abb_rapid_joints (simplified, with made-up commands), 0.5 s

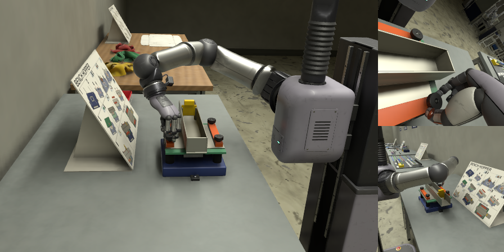R joints 112 42 76 97 -38 -78 -76, 417 -38 111, 0 -1 -100, -57 82 -1, 12, tips 11 22 104, 13 56 105, 6 37 62, -8 34 55. Torso joints 635. Base. Camera 476 884 522, -11 -92 -38, -99 10 4
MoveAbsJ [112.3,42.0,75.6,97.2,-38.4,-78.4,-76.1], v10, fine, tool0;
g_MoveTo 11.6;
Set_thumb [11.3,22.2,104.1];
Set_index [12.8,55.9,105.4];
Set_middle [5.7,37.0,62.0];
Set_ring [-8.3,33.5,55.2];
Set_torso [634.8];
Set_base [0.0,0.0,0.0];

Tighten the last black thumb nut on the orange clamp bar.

MoveAbsJ [136.4,52.5,55.2,125.6,-71.8,-42.2,9.7], v300, fine, tool0;
g_MoveTo 0.0;
Set_thumb [17.4,51.5,91.6];
Set_index [18.1,25.1,90.9];
Set_middle [5.8,37.0,56.7];
Set_ring [-8.3,33.9,51.1];
Set_base [-0.2,0.0,0.0];
